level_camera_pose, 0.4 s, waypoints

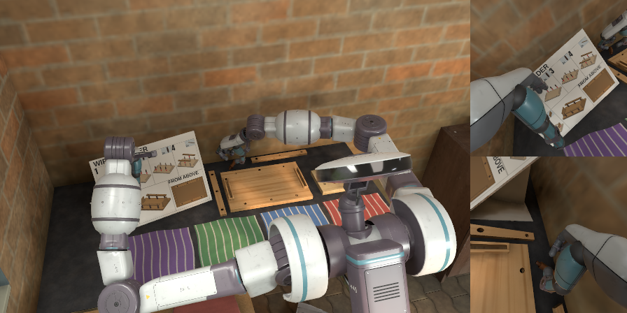R -25 1215 1453, 6 99 13, -91 0 41, 17, tips 24 32 134, 26 84 136, 9 54 93. L -364 1015 1122, 0 100 0, 22 0 -97, 119, tips 21 14 152, 30 -130 154, 6 -130 154. Base. Camera 1261, -1 63 77, 100 1 0
R494804613506599513409500541017t500500500i500500500m500500500 L409754531500600500522500403119t500500500i500500500m500500500 B500500500

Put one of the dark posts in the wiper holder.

R494806614504599512409499541013t500502500i500498500m500501500
